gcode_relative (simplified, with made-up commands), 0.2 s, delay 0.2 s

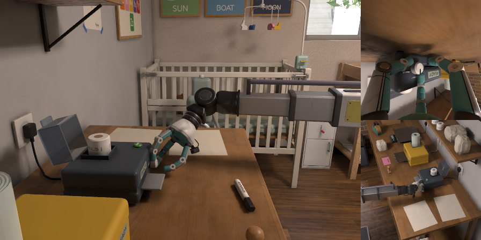R 850 51 43, 53 61 -59, -42 79 44, 38, tips 0 -27 146, 23 13 147, -24 14 147. Camera 722 811 408, 8 -95 -30, -100 -8 -1

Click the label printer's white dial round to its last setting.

G91 G1 X-0.4 Y1.1 Z0.0 A-5.5 B-4.3 C-3.5 S38.0
